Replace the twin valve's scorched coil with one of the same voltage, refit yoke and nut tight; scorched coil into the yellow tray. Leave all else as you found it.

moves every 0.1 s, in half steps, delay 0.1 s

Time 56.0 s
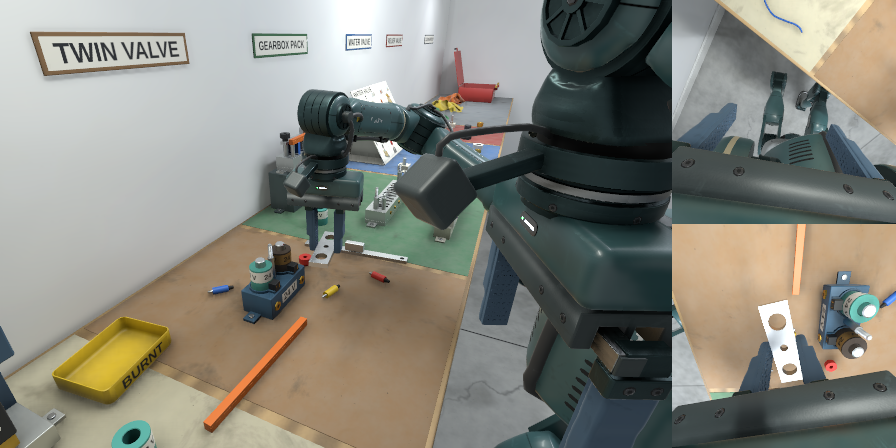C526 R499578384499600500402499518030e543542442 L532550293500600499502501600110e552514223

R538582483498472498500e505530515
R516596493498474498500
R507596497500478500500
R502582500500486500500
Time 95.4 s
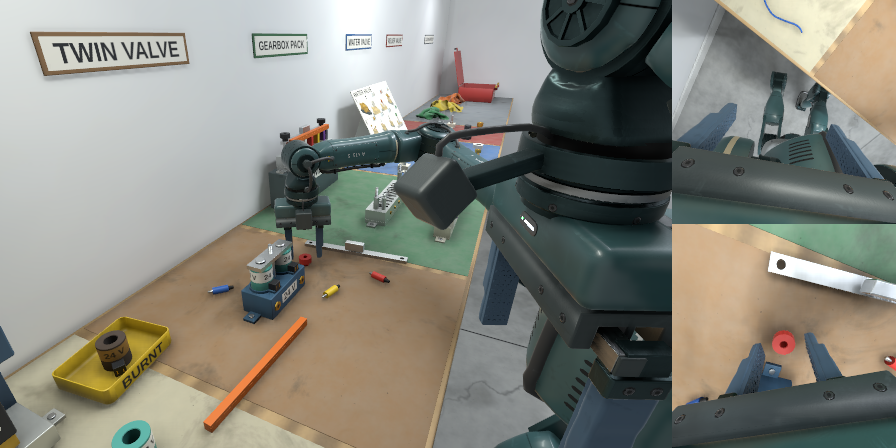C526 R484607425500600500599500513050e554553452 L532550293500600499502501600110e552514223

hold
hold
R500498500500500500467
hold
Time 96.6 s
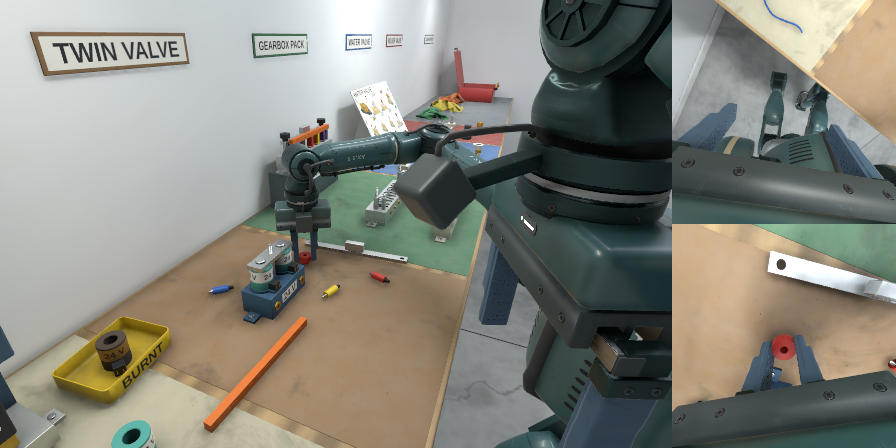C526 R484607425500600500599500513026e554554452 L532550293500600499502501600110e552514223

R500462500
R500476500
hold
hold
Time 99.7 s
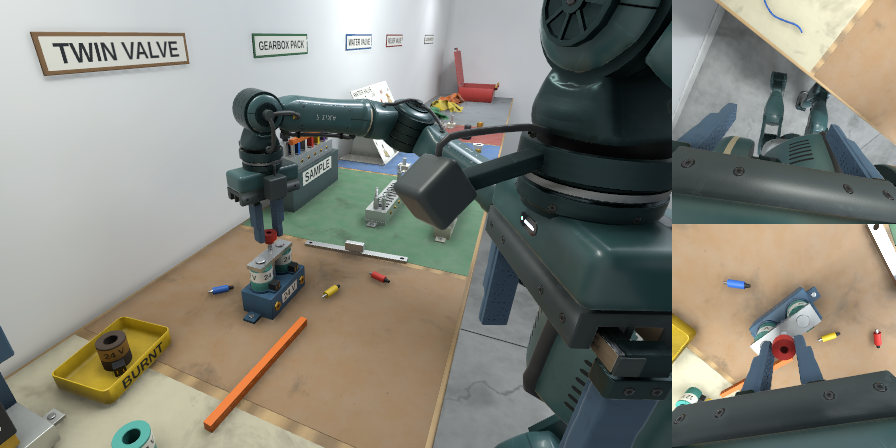C526 R471579396499600500573500568026e535539433 L532550293500600499502501600110e552514223

R500508500500472500500
R500506500500468500500
R500506500500470498500
R500506500500472500500
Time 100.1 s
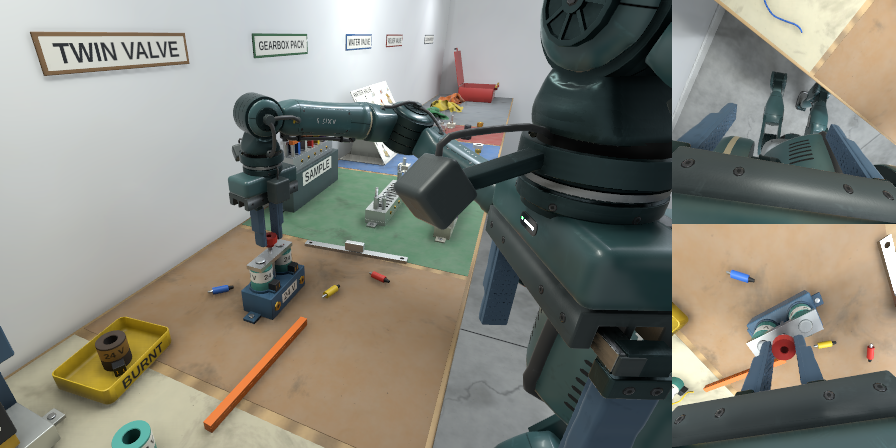C526 R471581396499600500560500580026e535540434 L532550293500600499502501600110e552514223

R500508500498478500500
R500508500
R500510500500498500500
R500512500
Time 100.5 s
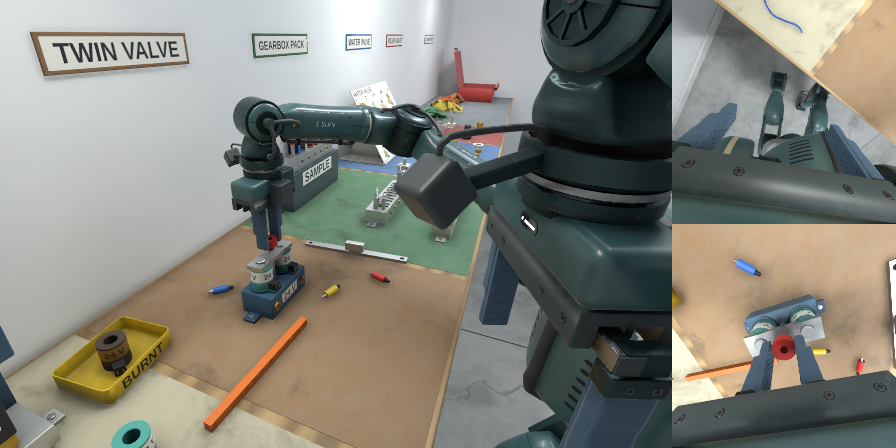C526 R471582396500600500547500588026e534541434 L532550293500600499502501600110e552514223

R500510500
hold
hold
R500506500500540500500
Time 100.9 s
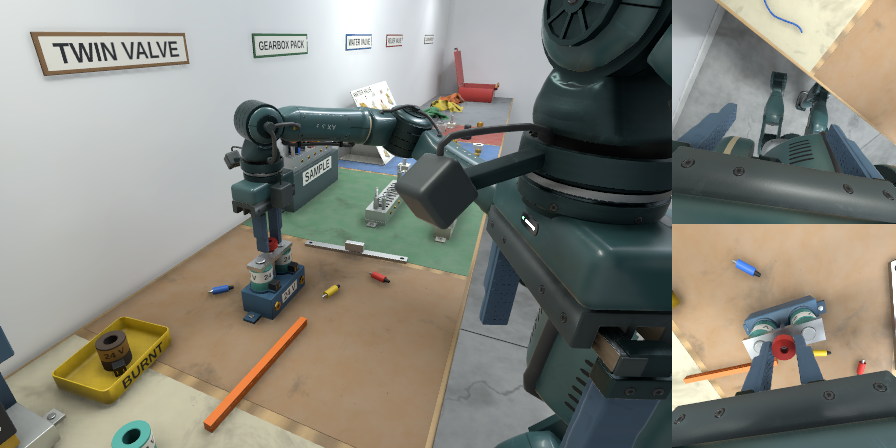C526 R471583397500600500547500588026e534541435 L532550293500600499502501600110e552514223

R500504500500580500500
R500504500500598500500e505486497
R500504500500600500500
R500502500500600500500
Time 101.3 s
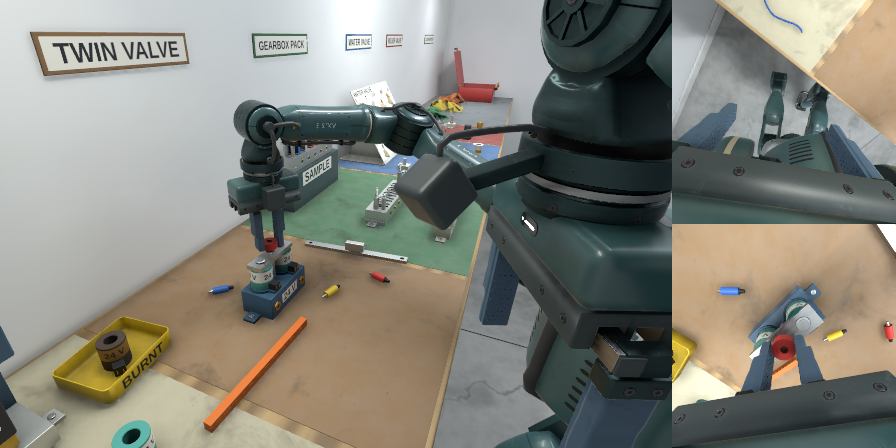C526 R471583396500600500586500551026e535540434 L532550292500600499502501600110e552514223

R500502500502600500500
R500502500502600500500
R500502500502600502500
R500502500500598502500e507486497
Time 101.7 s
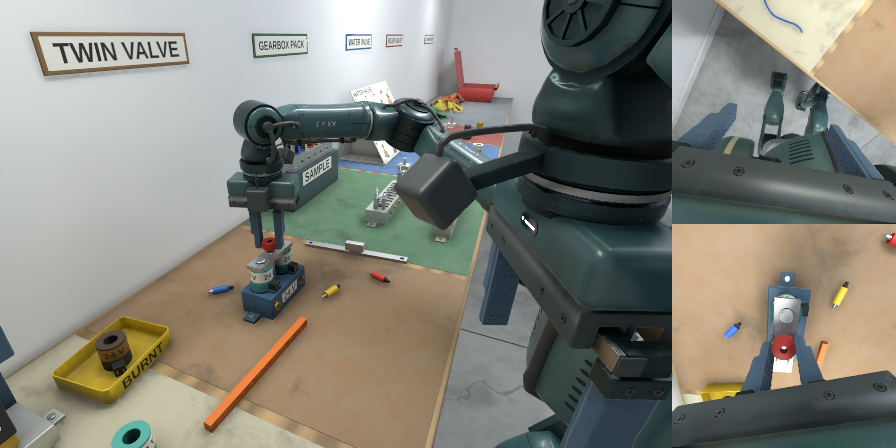C526 R471583396500600500598500480026e535538433 L532550292500600499502501600110e552514223

R500502500500592500500
R500502500500558500500
R500502500500522500500
hold
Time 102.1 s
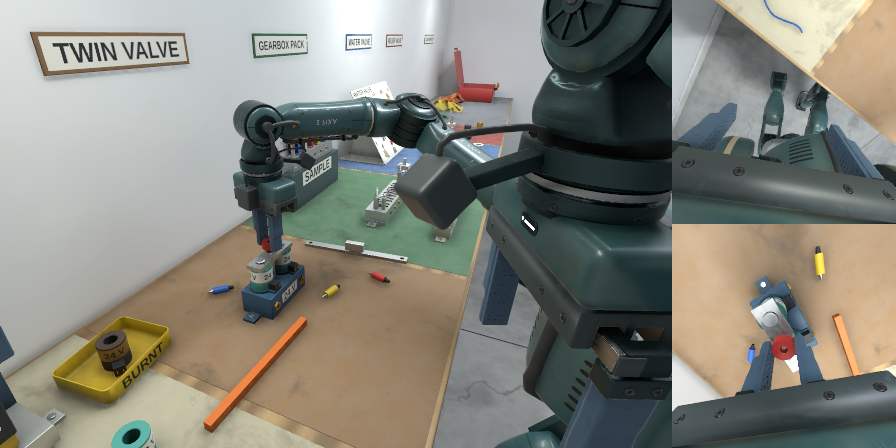C526 R471583396500600500574500433026e536536433 L532550293500600499502501600110e552514223

hold
R500502500500500500510
hold
hold
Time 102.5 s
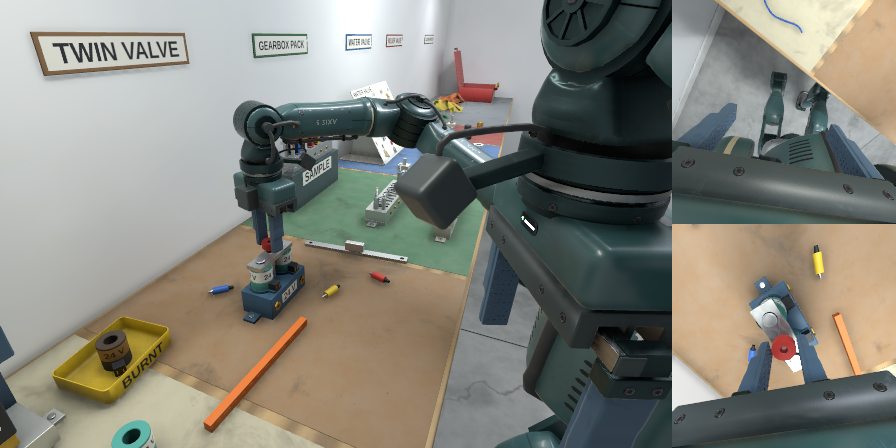C526 R471583396500600500574500432036e536536433 L532550293500600499502501600110e552514223

hold
R500500500500492500500
R500500500500454500500
R500500500500412500500
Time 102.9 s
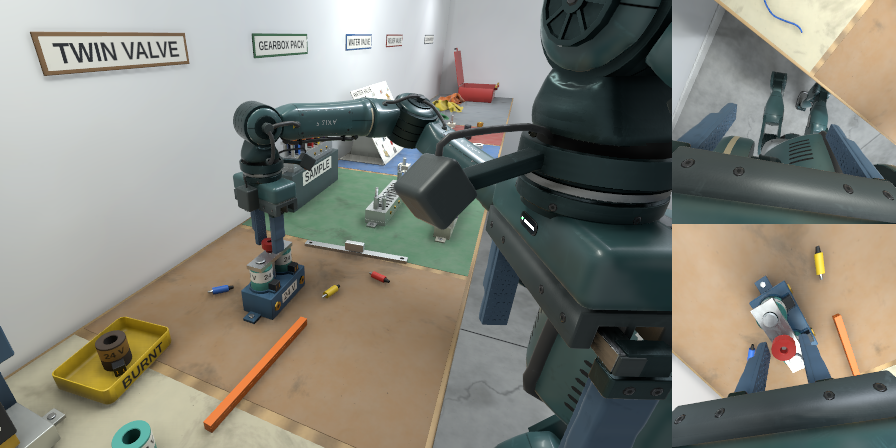C526 R471583396500600500578500437036e536536433 L532550293500600499502501600110e552514223

R500500500500392500500
R500500500500388500500
R500500500500388500500e497508504
R500500500500388500500
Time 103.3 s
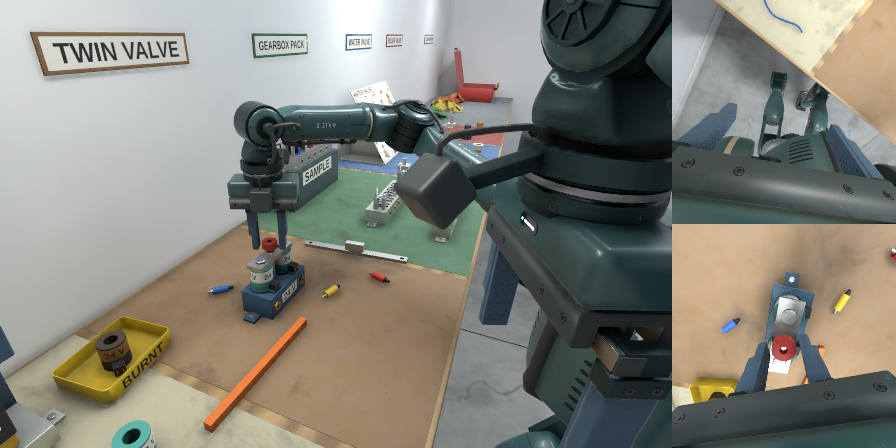C526 R471584396500600500599500510036e535539434 L532550293500600499502501600110e552514223

R500500500500388498500
R500502500500388498500
R500500500498388500500
R500500500498388500500e500506502
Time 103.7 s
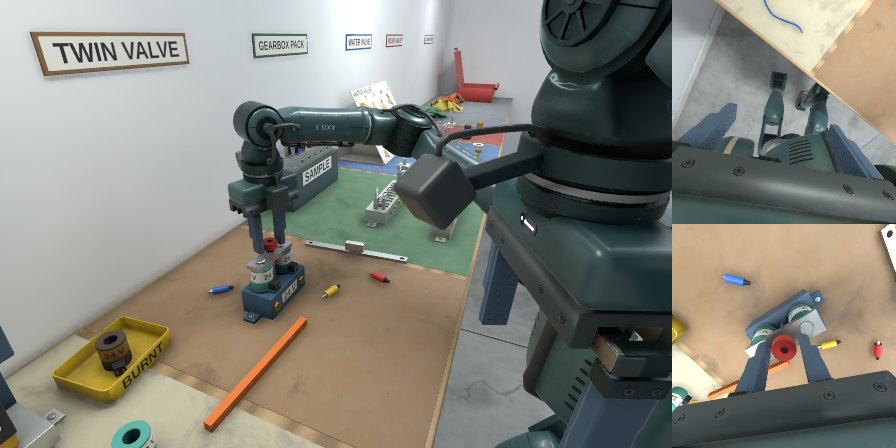C526 R471584396500600500560500580036e534541434 L532550292500600499502501600110e552514223

R500500500500386500500
R500500498500388500500
R500500500500388498500
R500500500500388498500
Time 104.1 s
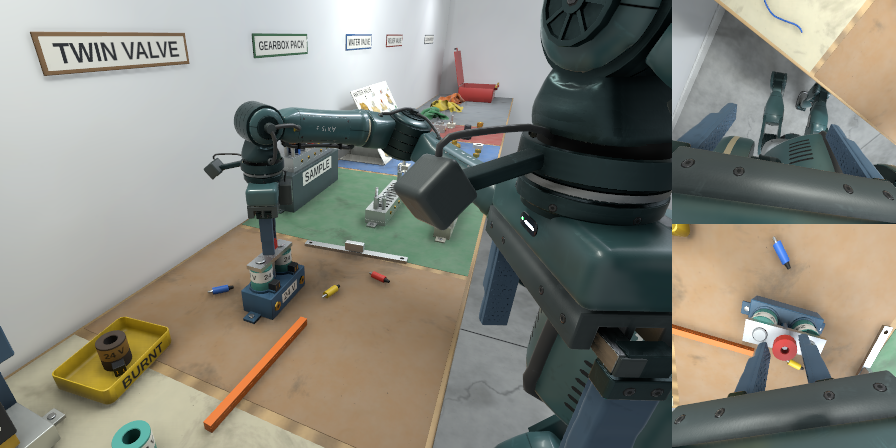C526 R471584396500600500482500598036e534543435 L532550292500600499502501600110e552514223

R500500500500388500500
R500500500498388500500e500504502
R500500500498388498500
R500500500500388500500
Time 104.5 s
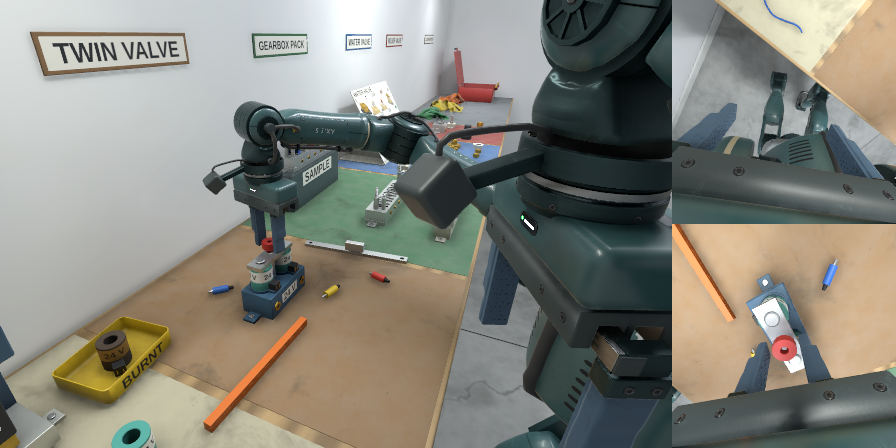C526 R471583397500600500415500553036e533545435 L532550293500600499502501600110e552514223

R500500500500388500500
R500500500500388500500
R500500498500388498500
R500502500500388498500e498504500
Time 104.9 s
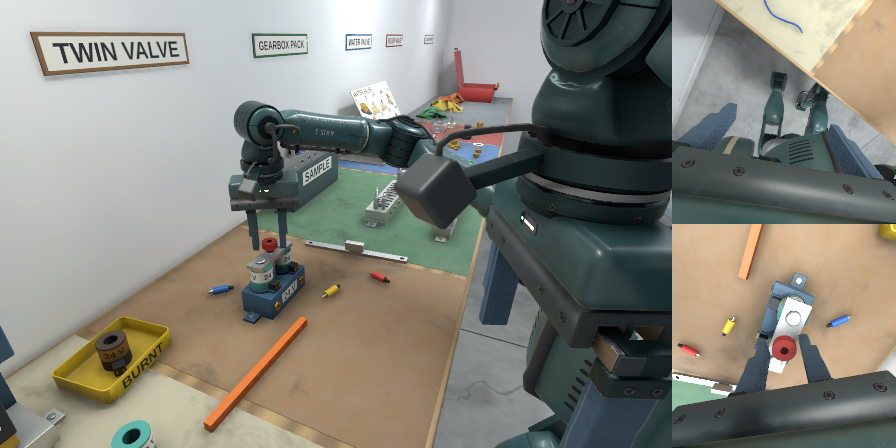C526 R471583396500600500403500474036e533547435 L532550293500600499502501600110e552514223

R500500500498388498500
R500498500498388500500
R500500500500388500500
R500502500500388500500
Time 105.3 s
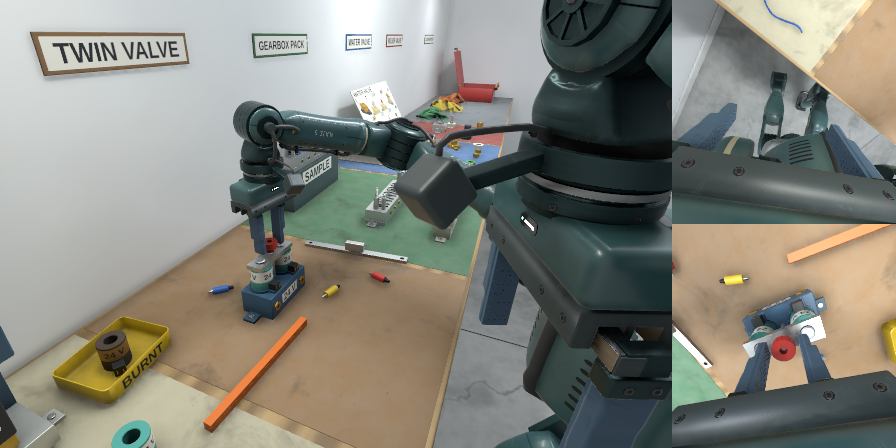C526 R471583396500600500454500411036e532548435 L532550293500600499502501600110e552514223

R500500500500388498500e498500498
R500500500500394498481
R500500500500430500500
R500500500500468500500
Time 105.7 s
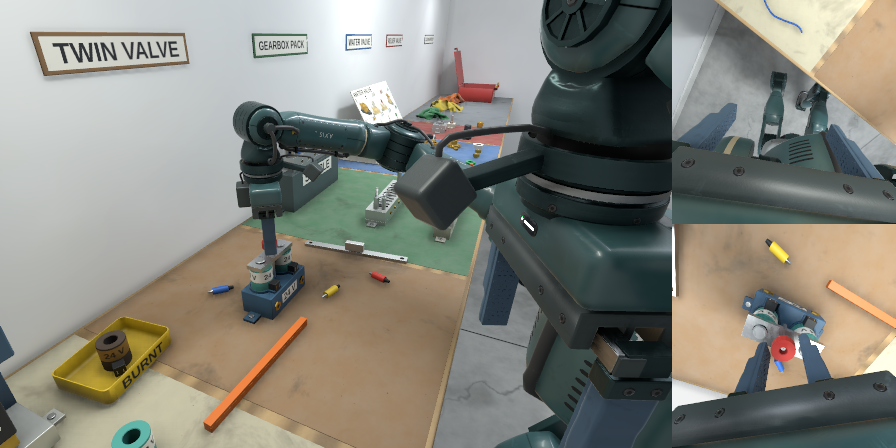C526 R471584396500600500529500404032e532549435 L532550292500600499502501600110e552514223

hold
hold
hold
hold
R500500498500546500500
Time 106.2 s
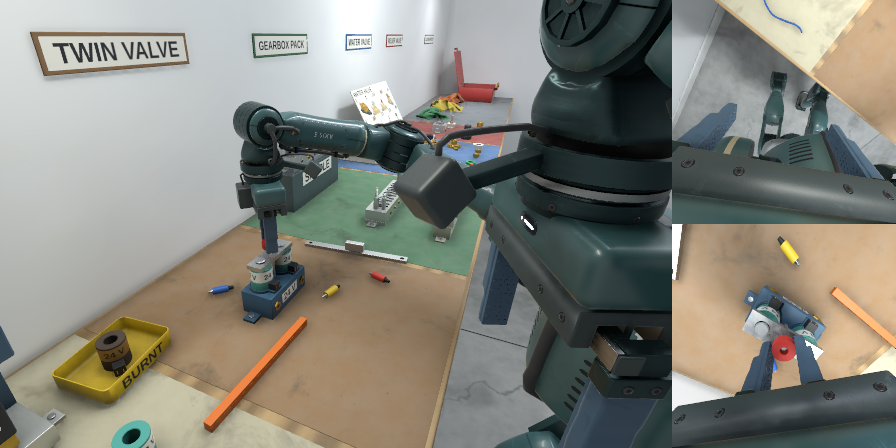C526 R471584397500600500536500407026e532550435 L532550293500600499502501600110e552514223

R500500498500592500500
R500500498500612500500
R500500498500614502500e504490501
R500500498500614502500
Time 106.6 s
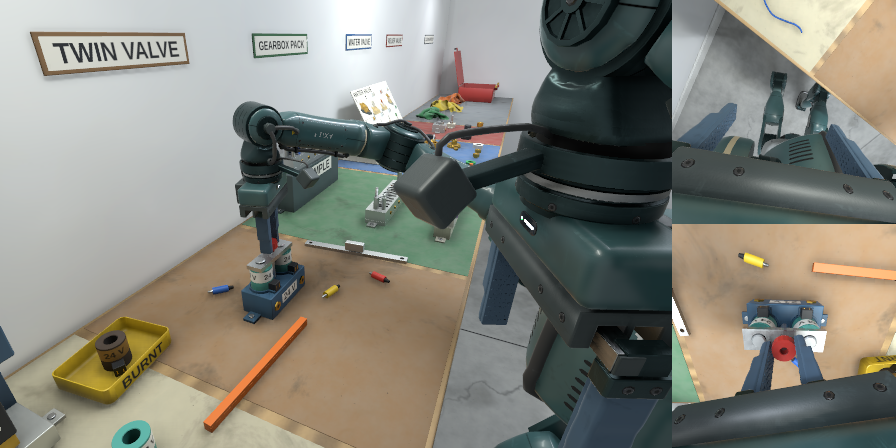C526 R471584397500600500463500407026e532549435 L532550293500600499502501600110e552514223

R500500498500612500500
R500500498500612500500
R500500500502612500500
R500500500502614500500e504488499
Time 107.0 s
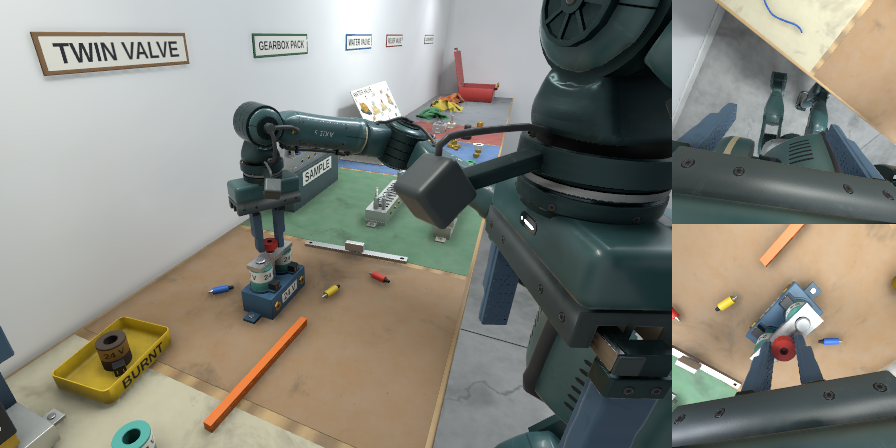C526 R471584397500600500407500464026e532548435 L532550293500600499502501600110e552514223

R500500500502614500500
R500500500502612500500
R500500500502612500500
R500500500502612500500e504488499
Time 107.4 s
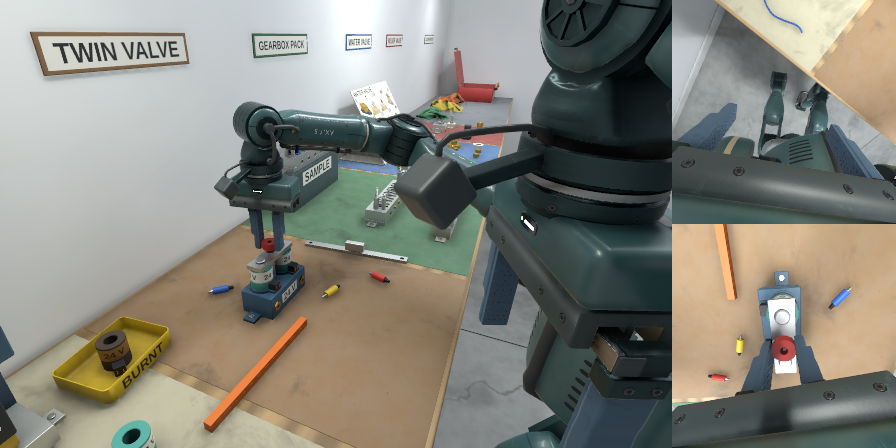C526 R471584397500600500406500535026e533546435 L532550293500600499502501600110e552514223

R500500500502614502500
R500500500502612502500
R500500500502612500500
R500500500502614500500e503488496
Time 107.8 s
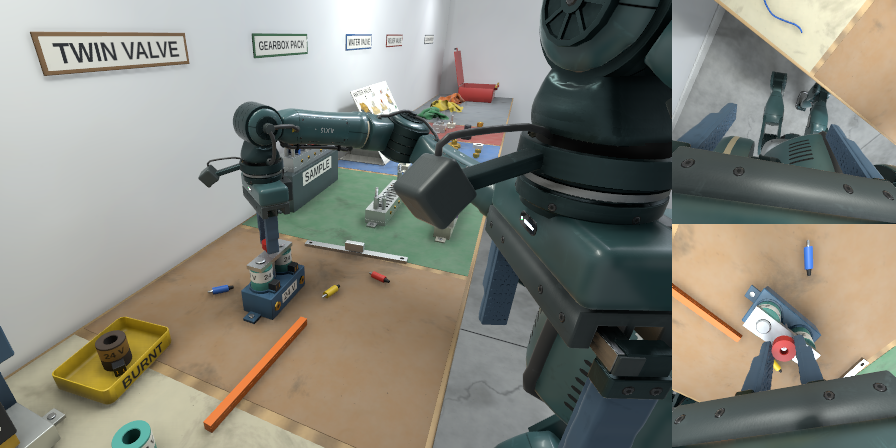C526 R471584397500600499463501593026e534544435 L532550293500600499502501600110e552514223

R502500500502614502500
R502500500502612500500
R502500500502612500500
R500500498502612500500e503484495
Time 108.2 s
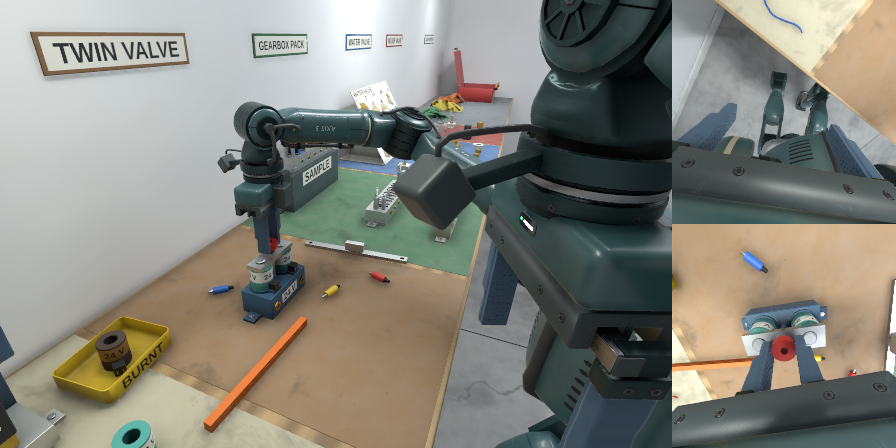C526 R471584397500600499543501590026e534542435 L532550293500600499502501600110e552514223

R500500498502612500500
R500500500502612500500
R502500500502614500500
R500500500502614500500
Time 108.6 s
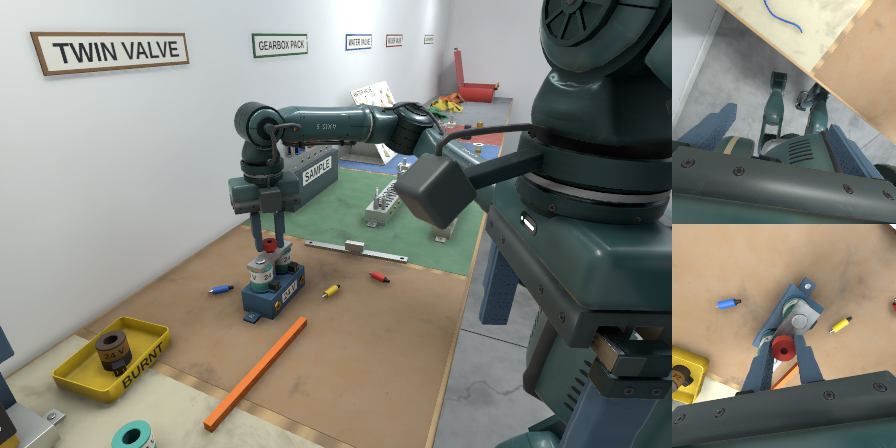C526 R471584397499600500596501529026e535540434 L532550293500600499502501600110e552514223

R500500498500612500500e502482492
R500500500500614500500
R500500500500606500500
R500500500500566500500
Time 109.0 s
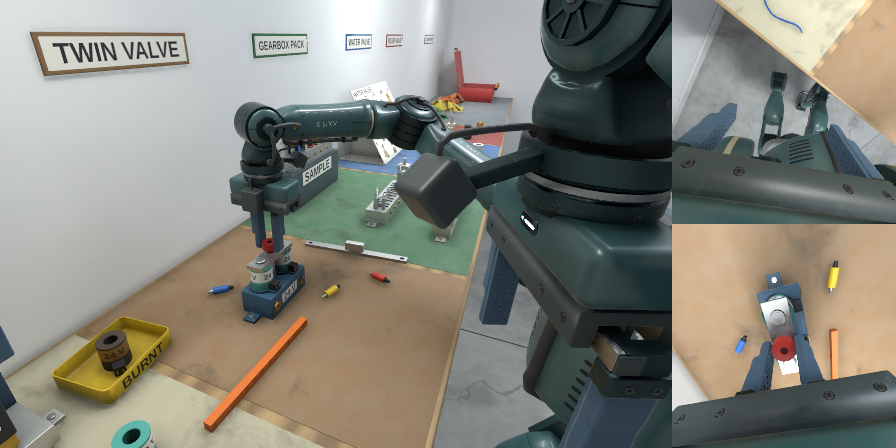C526 R471584397500600500586500449026e536537433 L532550293500600499502501600110e552514223

R500500500500524500500
hold
hold
R500500500500500500510
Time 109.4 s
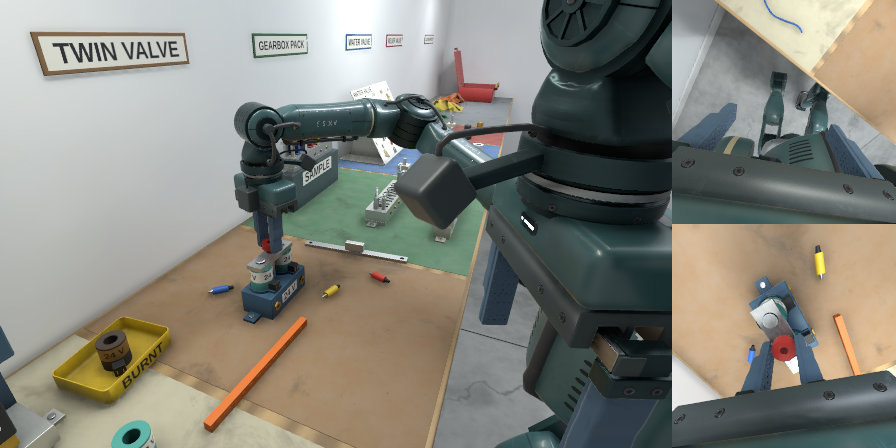C526 R471584396500600500575500434026e536536433 L532550293500600499502501600110e552514223

hold
hold
hold
R500500500500492500500
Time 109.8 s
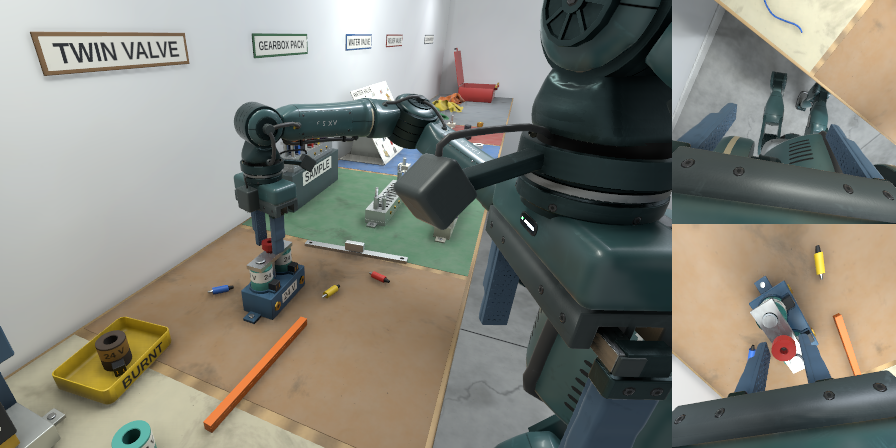C526 R471584396500600500575500433036e536536433 L532550293500600499502501600110e552514223

R500500500500454500500
R500500500500414500500
R500500500500392498500
R500500500500388498500
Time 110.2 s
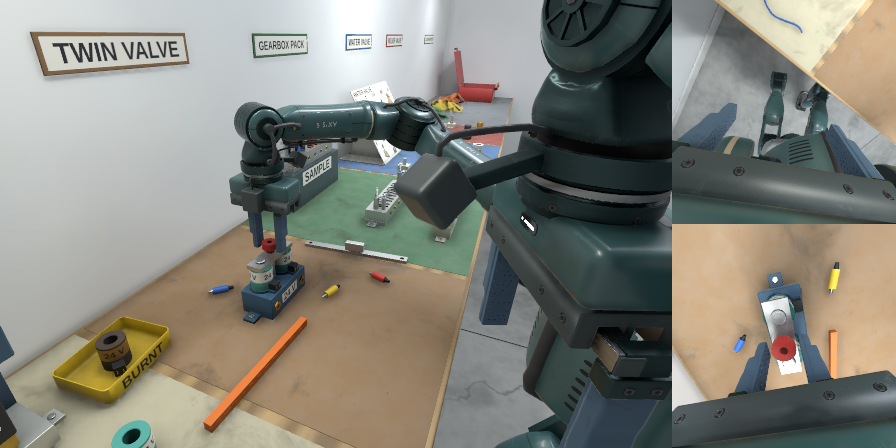C526 R471584397500600500595500470036e536538434 L532550293500600499502501600110e552514223

R500500500500388500500e498506502
R500500498498388500500
R500500498500388500500
R500500500500388500500
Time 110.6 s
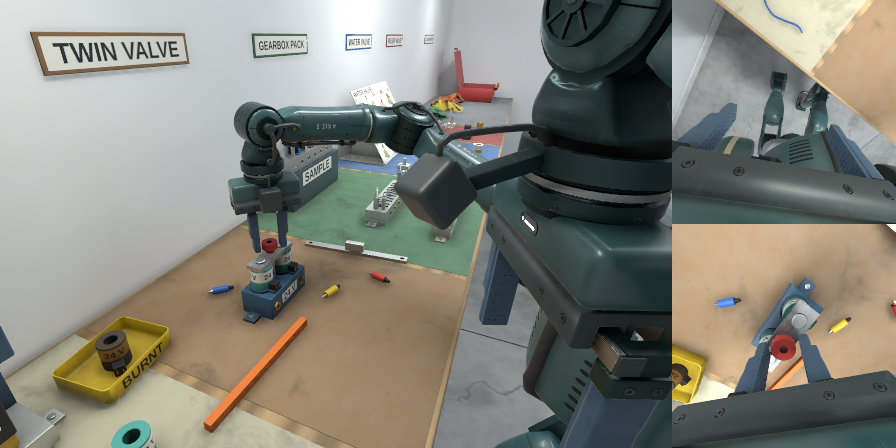C526 R471584396500600500587500550036e535540434 L532550292500600499502501600110e552514223

R500500500500388500500
R500500500498388498500
R500500500500388498500e500506502
R500500500500388500500
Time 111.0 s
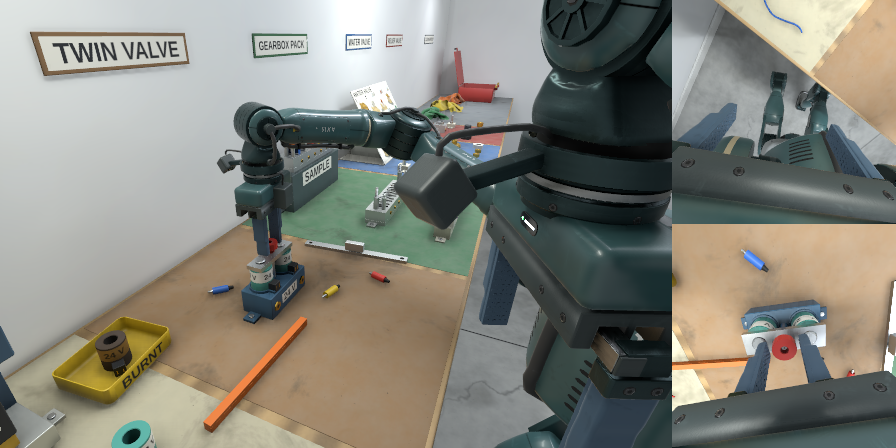C526 R471584396500600500522500598036e534543435 L532550293500600499502501600110e552514223

R500500500500388500500
R500500500498388498500
R498500500498388498500
R500500500500388500500e500506502
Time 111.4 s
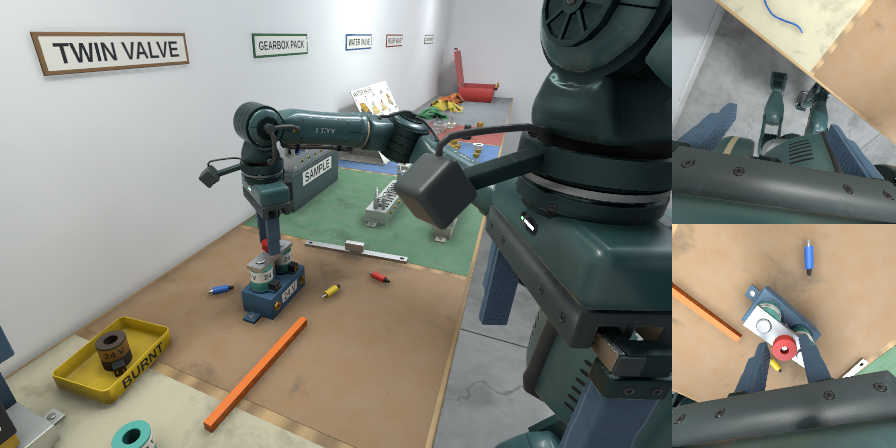C526 R471584396500600500444500583036e534544435 L532550293500600499502501600110e552514223

R500500500500388500500
R500500500500388500500
R500502500498388500500
R500500500498388498500
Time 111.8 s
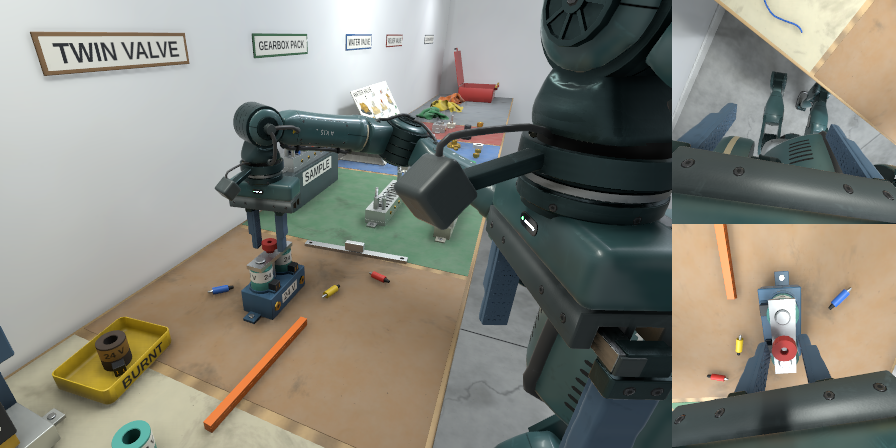C526 R471584396500600500401500514036e533546435 L532550292500600499502501600110e552514223

R500500500500388498500e496502497
R500500498500388500500
R500500500500386500500
R500500500500388500500
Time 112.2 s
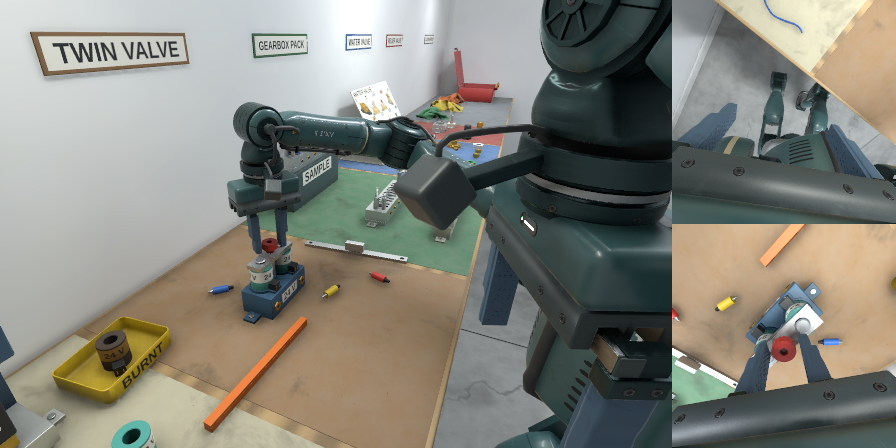C526 R471584396500600500422500437036e532548435 L532550292500600499502501600110e552514223

R500500500498388498500
R500500500500388498500e500502500
R500500500500388500500
R500498500500394500481
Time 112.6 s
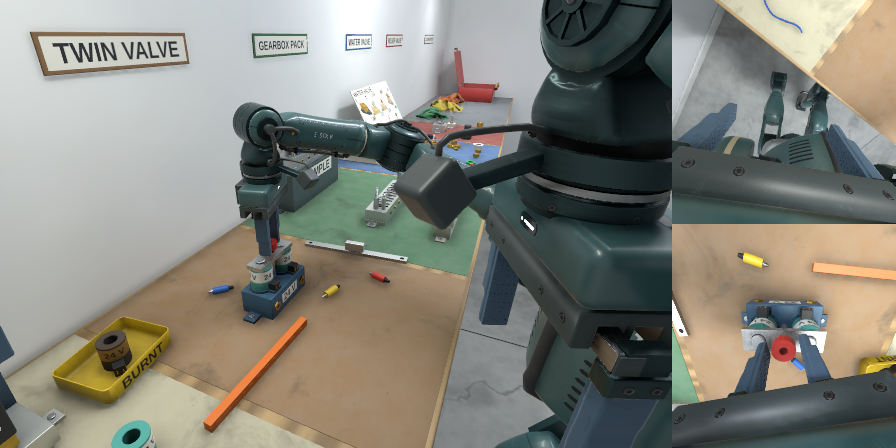C526 R471584396500600500494500400036e532549435 L532550293500600499502501600110e552514223

R500500500500430498500
R500502500500470500500
R500502498
hold
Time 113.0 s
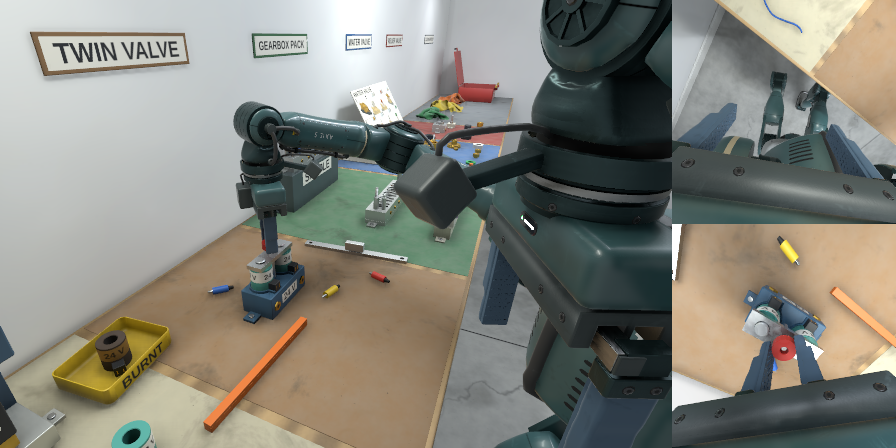C526 R471584397500600500536500407026e532550435 L532550293500600499502501600110e552514223

hold
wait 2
R500502498500546500500
R500502498500592500500
R500502498500612500500e502490498
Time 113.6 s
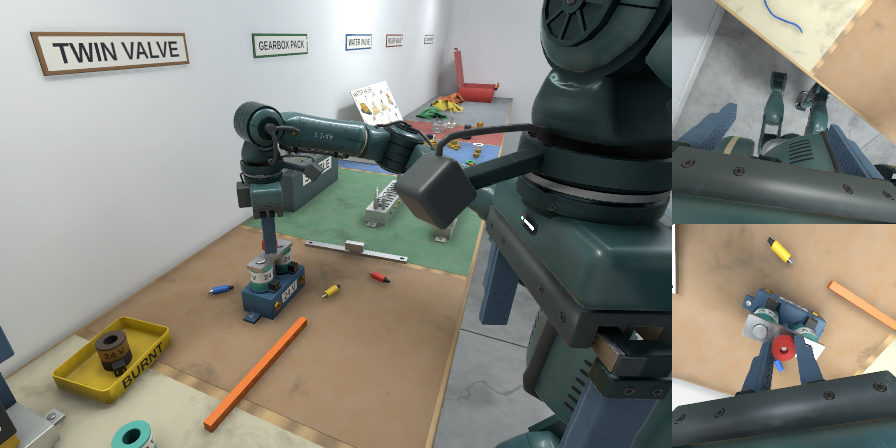C526 R471584397500600500514500401026e532550435 L532550293500600499502501600110e552514223

R500502498500612500500
R500502498500614500500
R500502498502614500500
R500502498502614500500
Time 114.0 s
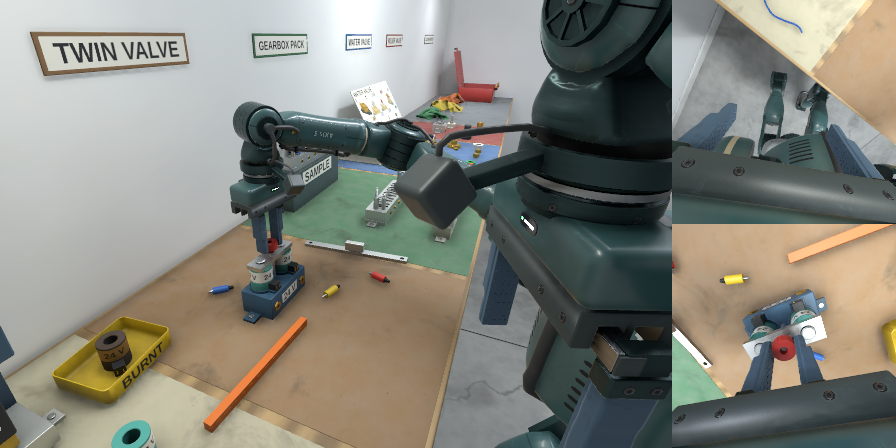C526 R471584397500600500437500422026e532549435 L532550293500600499502501600110e552514223

R500502500502614500500e502488498
R500502500502612500500
R500502500502614500500
R500502500502612500500
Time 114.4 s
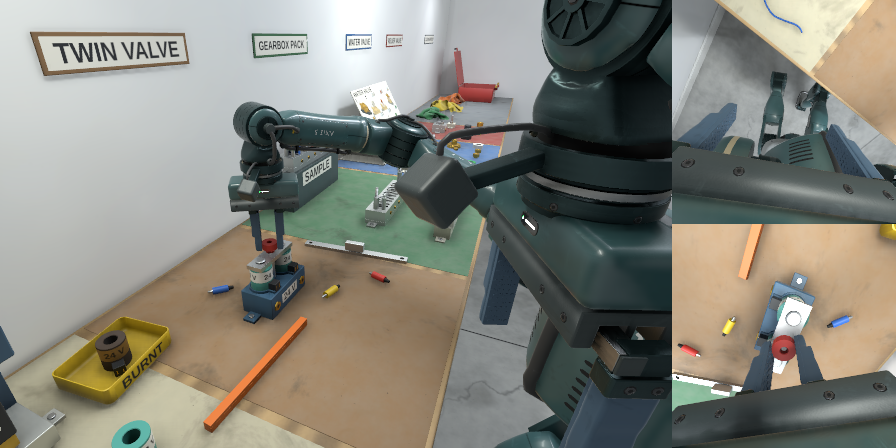C526 R471584397500600500400500494026e533547435 L532550293500600499502501600110e552514223

R500502500502614500500
R500502500502614500500e504486499
R500502500502614500500
R500502500502612500500
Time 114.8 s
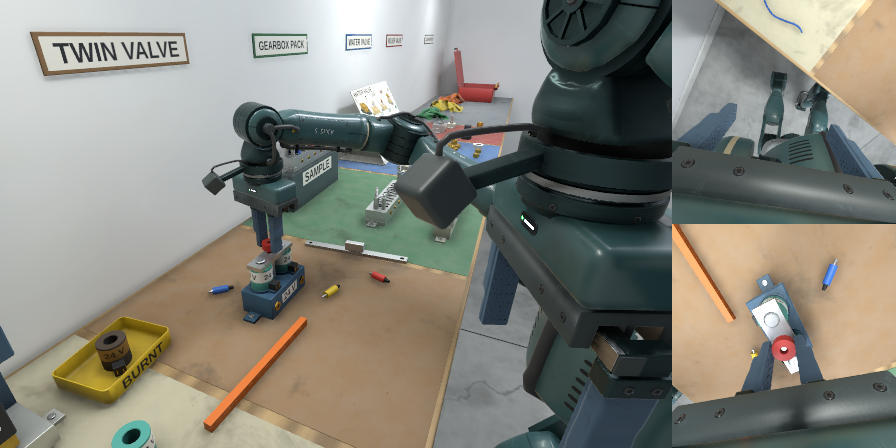C526 R471584397500600500428501570026e533545435 L532550293500600499502501600110e552514223

R500502500502612502500
R500502500502612502500
R500502500502614500500e505486497
R500502500502614500500
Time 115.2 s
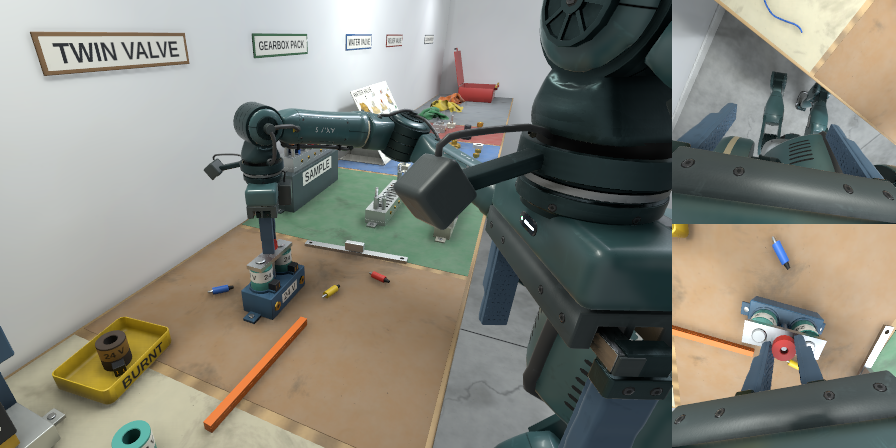C526 R471584397500600499503501600026e534544435 L532550293500600499502501600110e552514223

R500502500502612500500
R502502500502612500500
R500502500502612500500
R500502500502612500500e503484495
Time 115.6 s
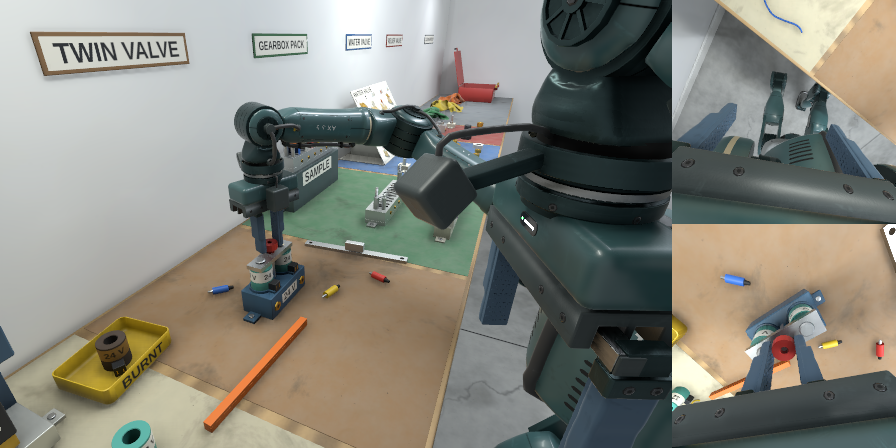C526 R471584397500600499576501565026e535542435 L532550293500600499502501600110e552514223

R500502500502614500500
R500502500502614500500
R500502500502614500500
R500502500502612500500
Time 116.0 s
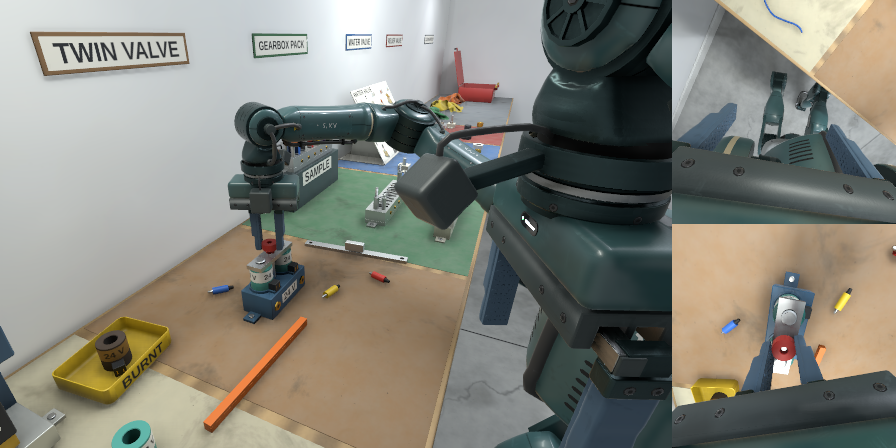C526 R471584397499600500599500488026e536539434 L532550293500600499502501600110e552514223

R500502500500604500500
R500502500500566500500e505488497
R500502500500526500500
hold
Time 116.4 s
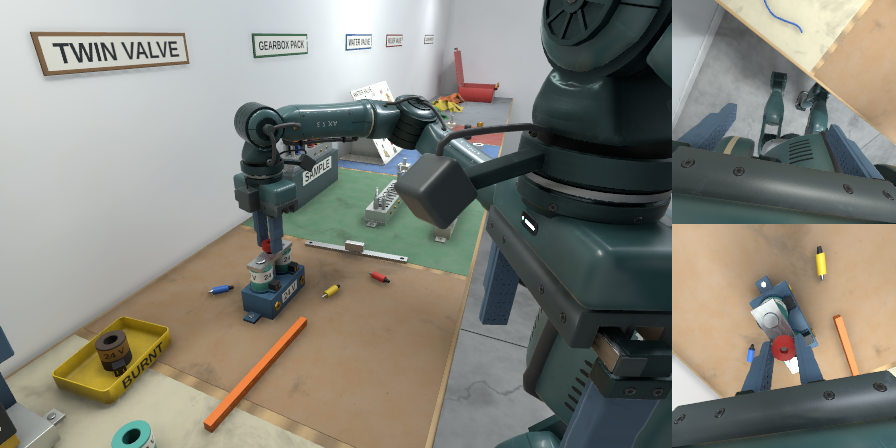C526 R471584396500600500575500434026e536537433 L532550293500600499502501600110e552514223

hold
R500502500500500500510
hold
R500500500
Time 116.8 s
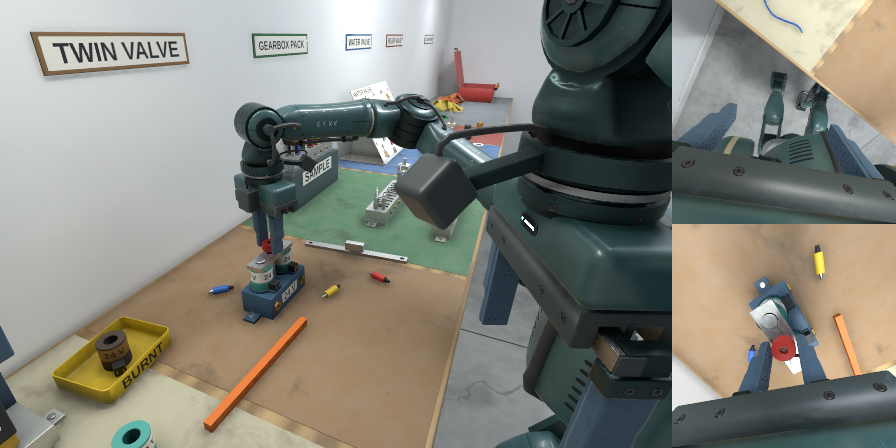C526 R471584396500600500574500433035e536536433 L532550293500600499502501600110e552514223

hold
R500498500500492500500
R500500500500454500500
R500500500500412500500
